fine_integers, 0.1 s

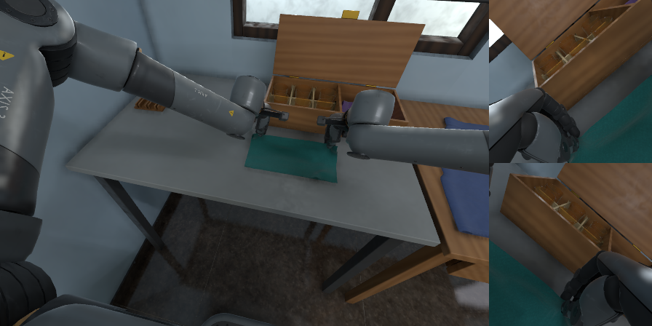R 646 -143 54, 1 1 -100, 100 2 1, 0, tips 17 43 121, 24 56 124, 6 53 123, -14 43 57. L 657 71 51, 1 1 -100, -100 9 -1, 0, tips 17 -45 121, 24 -58 124, 6 -54 123, -14 -43 56. Base. Head 12 49. Camera 127 16 508, 65 13 -75, 20 -98 0
64623,-14268,5363,21999,22424,118,0,1740,4264,12129,2428,5575,12419,560,5282,12273,-1357,4303,5692,65654,7104,5129,-21123,23078,-41,0,1715,-4503,12091,2448,-5769,12388,560,-5423,12257,-1355,-4271,5613,0,0,0,2024,8506

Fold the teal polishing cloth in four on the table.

65566,-14285,4241,21987,22417,143,0,2040,6186,11190,2330,4284,11897,560,4446,11838,-1336,4235,5759,66616,6988,4008,-21113,23078,-68,0,2021,-6387,11186,2353,-4609,11950,560,-4703,11898,-1338,-4217,5663,1,0,5,2031,8485
